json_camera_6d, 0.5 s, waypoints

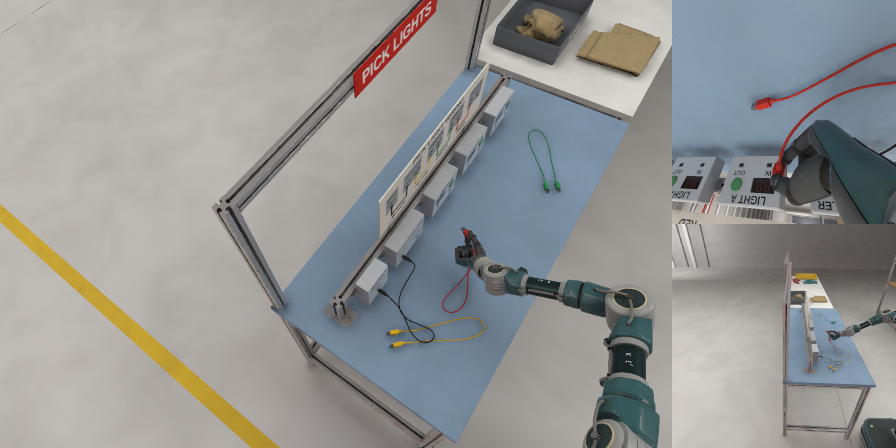R 430 42 1426, -10 -86 50, -18 51 84, 2, tips 16 34 124, 16 57 127, 6 45 63, -10 42 57, -22 42 51. Base. Camera 2252, -9 -50 -86
{"arm": {"position": [0.430, 0.042, 1.426], "rotation": [0.979, 0.008, 0.205, -0.180, 0.509, 0.841], "gripper": 0.002, "thumb": [0.016, 0.034, 0.124], "index": [0.016, 0.057, 0.127], "middle": [0.006, 0.045, 0.063], "ring": [-0.010, 0.042, 0.057], "little": [-0.022, 0.042, 0.051]}, "base": [0.000, 0.000, 0.000]}

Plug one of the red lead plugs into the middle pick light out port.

{"arm": {"position": [0.429, 0.042, 1.419], "rotation": [0.958, -0.275, 0.083, 0.068, 0.499, 0.864], "gripper": 0.000, "thumb": [0.017, 0.044, 0.121], "index": [0.018, 0.046, 0.123], "middle": [0.006, 0.044, 0.063], "ring": [-0.011, 0.043, 0.056], "little": [-0.021, 0.041, 0.051]}, "base": [0.000, 0.000, 0.000]}
